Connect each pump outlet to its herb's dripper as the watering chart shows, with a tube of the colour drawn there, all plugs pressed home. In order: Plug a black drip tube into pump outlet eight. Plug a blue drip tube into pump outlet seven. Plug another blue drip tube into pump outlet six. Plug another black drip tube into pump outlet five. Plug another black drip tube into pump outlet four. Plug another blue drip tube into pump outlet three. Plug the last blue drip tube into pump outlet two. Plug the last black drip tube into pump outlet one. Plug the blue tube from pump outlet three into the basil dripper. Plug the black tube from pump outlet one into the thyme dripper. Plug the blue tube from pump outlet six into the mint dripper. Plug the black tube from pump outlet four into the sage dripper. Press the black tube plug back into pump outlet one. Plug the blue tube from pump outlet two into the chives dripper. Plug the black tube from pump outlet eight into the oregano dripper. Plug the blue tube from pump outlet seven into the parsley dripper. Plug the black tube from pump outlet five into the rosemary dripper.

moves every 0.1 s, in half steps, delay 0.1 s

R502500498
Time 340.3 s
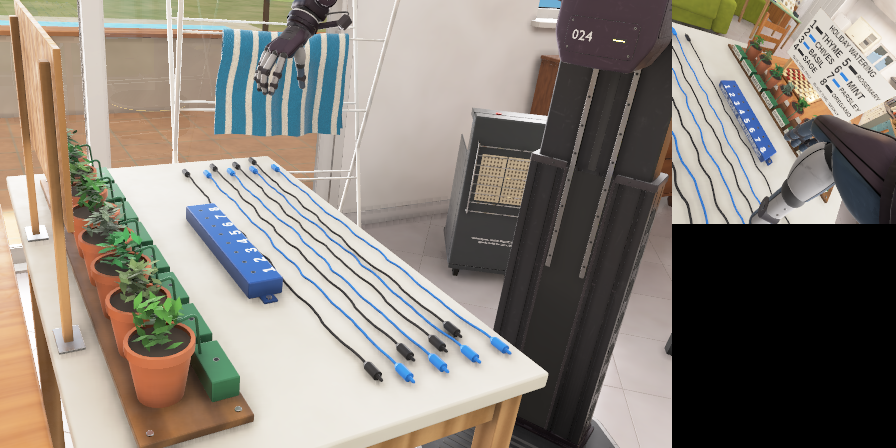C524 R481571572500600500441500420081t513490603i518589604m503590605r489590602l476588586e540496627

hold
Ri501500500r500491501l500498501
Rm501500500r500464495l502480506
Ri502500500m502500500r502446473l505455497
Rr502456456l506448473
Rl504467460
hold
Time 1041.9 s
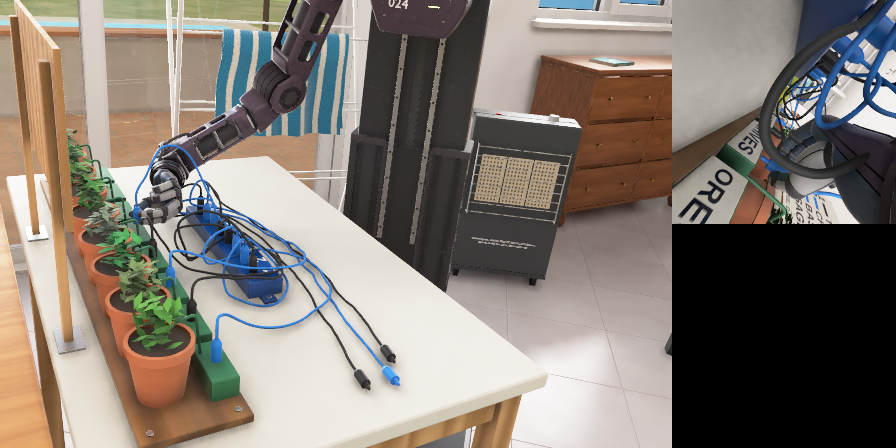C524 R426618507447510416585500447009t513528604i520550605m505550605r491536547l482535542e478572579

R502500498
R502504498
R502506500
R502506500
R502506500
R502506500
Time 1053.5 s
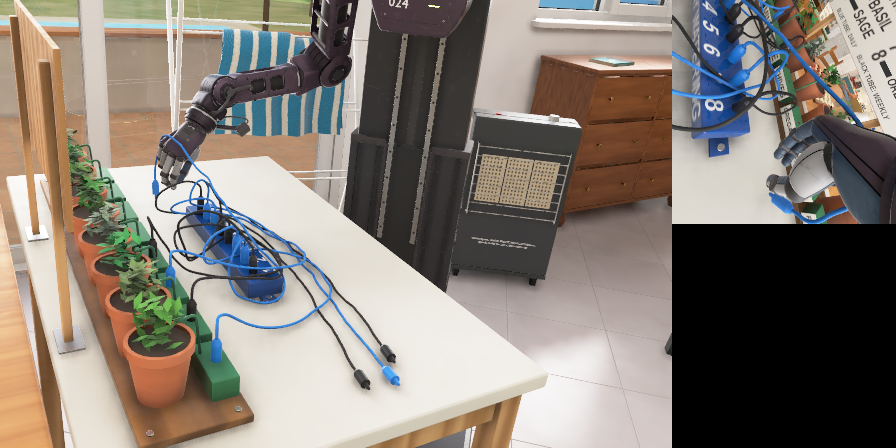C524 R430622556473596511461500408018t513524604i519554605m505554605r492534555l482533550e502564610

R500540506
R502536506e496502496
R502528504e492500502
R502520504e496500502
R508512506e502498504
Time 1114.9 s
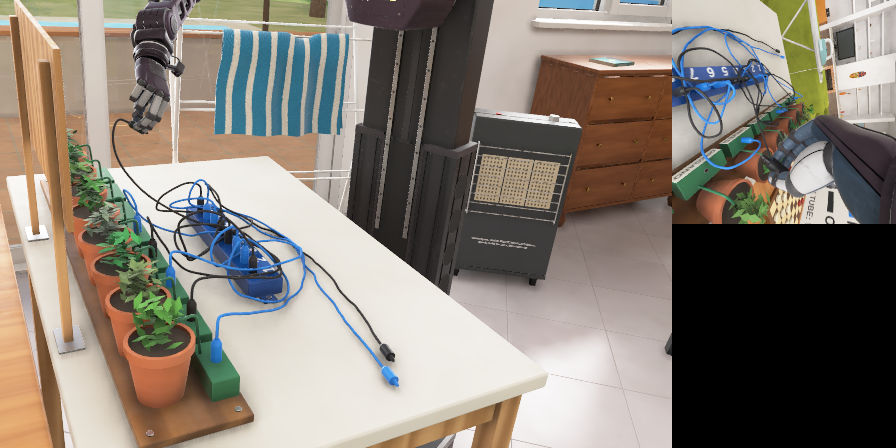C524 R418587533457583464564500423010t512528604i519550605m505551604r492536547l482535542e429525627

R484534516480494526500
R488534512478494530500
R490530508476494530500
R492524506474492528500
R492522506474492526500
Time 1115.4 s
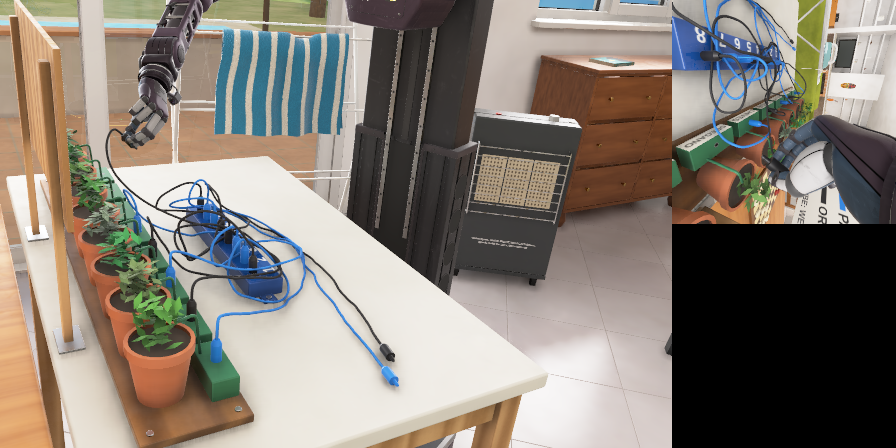C524 R413594536442563448568501426010t512528604i519550605m505551604r492536547l482535542e431528629

R492524506474492526500
R496526504474492526500t501511496
R496528504472492526500
R496530506472492524500
R494536506472492524500
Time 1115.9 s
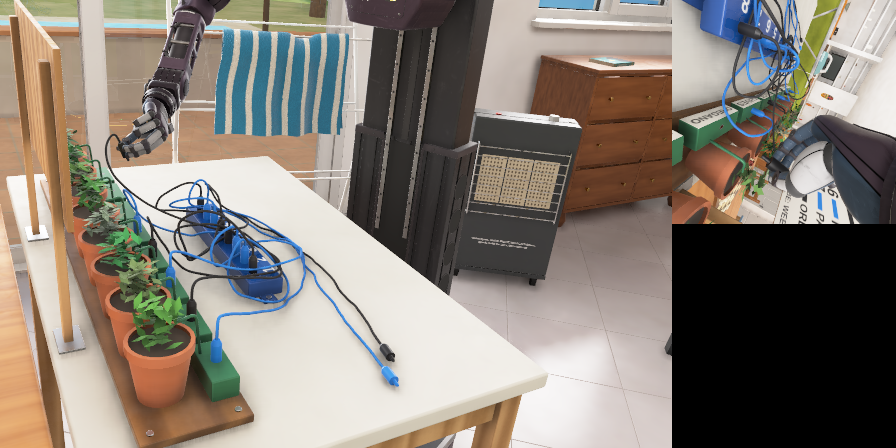C524 R411600537435535432573500431010t512529604i519551605m505551604r492536547l482535542e434535626

R492542504474492524500t501513496i500494498m500494498
R492546500480494518500t501514495i499493498
R492546498488498510500t501515495
R492540496494500506500m499493497
R496532496
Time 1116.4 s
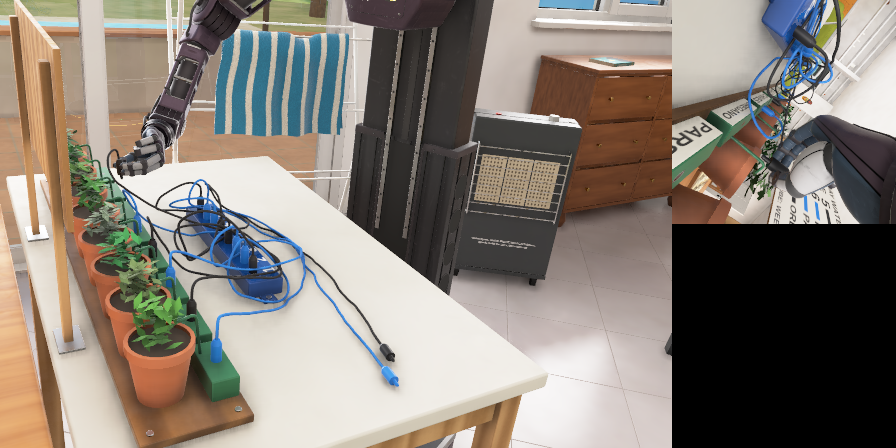C524 R409609537436513424576499435009t512529604i519550605m506551605r492536547l482535542e438546619

R498516498
Rt501509497i500495498m500495498
R500500500
hold
Rt501510497i499496499
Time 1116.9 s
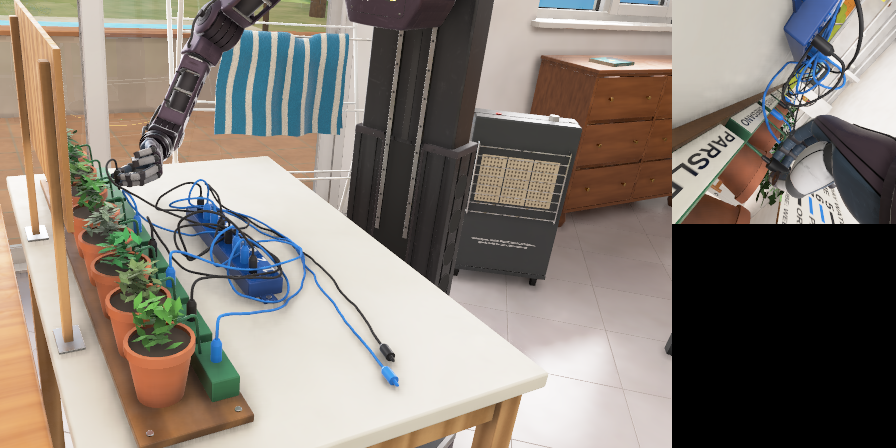C524 R408613537436511424576500435010t512528604i520550605m506551605r492536547l482535542e440550615

R502506496500500498500
R504516492500500496500
R508522486498500496500
R512518480
R516512474e504510476
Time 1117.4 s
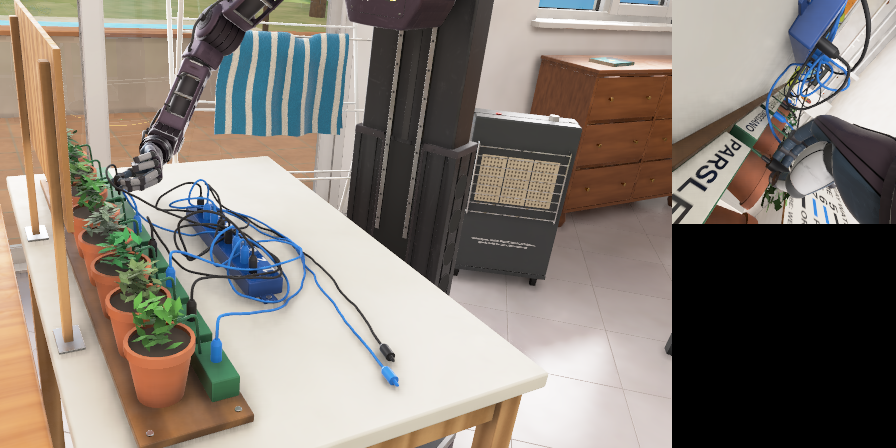C524 R409616535436512424576497435010t512528604i519551605m506551605r492536547l482535542e442554611

R520504468
R522502466
R522500464
R520498466t502511496
R518498468
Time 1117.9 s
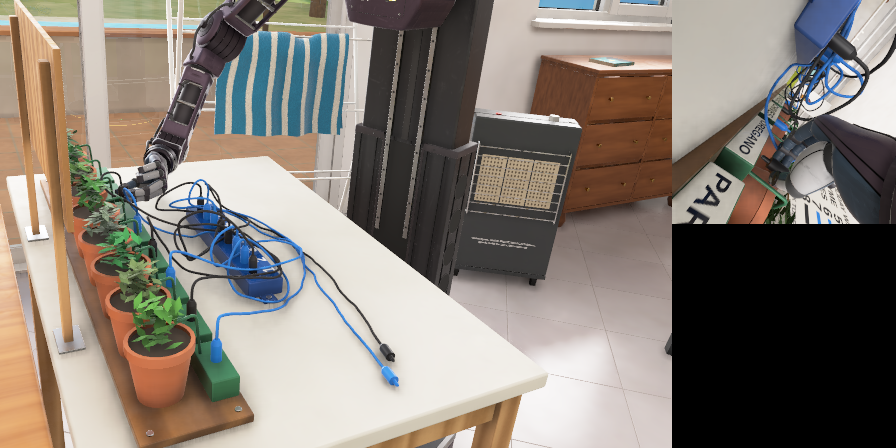C524 R413618528436512424576497435010t512528604i519551605m506551605r492536547l482535542e443555607

R514500478
R510500486
R502500498
R496498512
R492498520
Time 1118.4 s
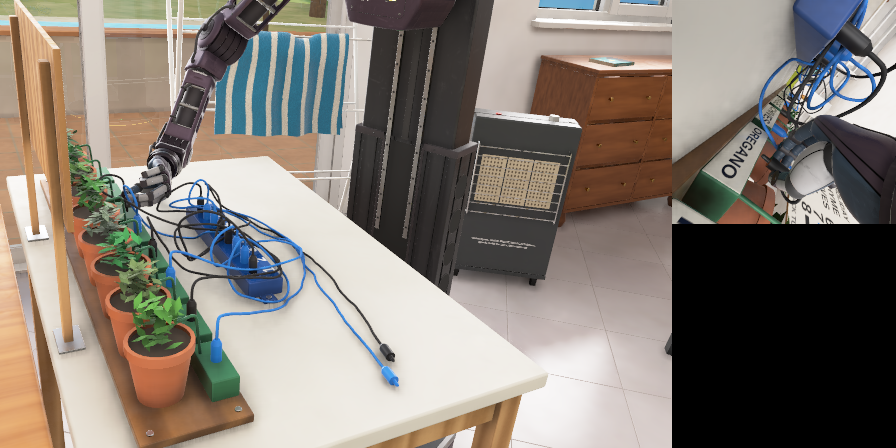C524 R415617524436512424576497435010t513529604i519551605m506551605r492536547l482535542e443556606

R490500520
R492500514
R496500508
R500500502
hold
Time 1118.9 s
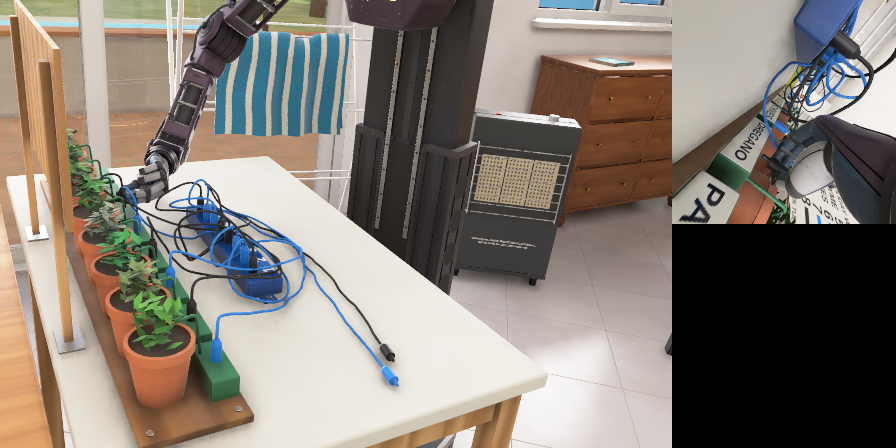C524 R413618528436512424576497435010t513529604i519551605m506551605r492536547l482535542e443555607

hold
R500500500
R498502500
hold
R500502500
R502504500
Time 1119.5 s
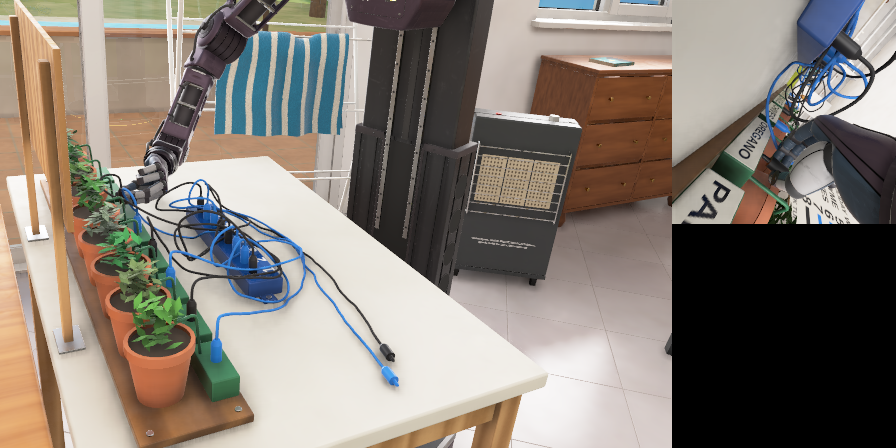C524 R413618528436512424576497435010t513529604i519551605m506551605r492536547l482535542e443555607

R502506500
R504506500
R504506500
R504506500
R504506500t501512496i500494498
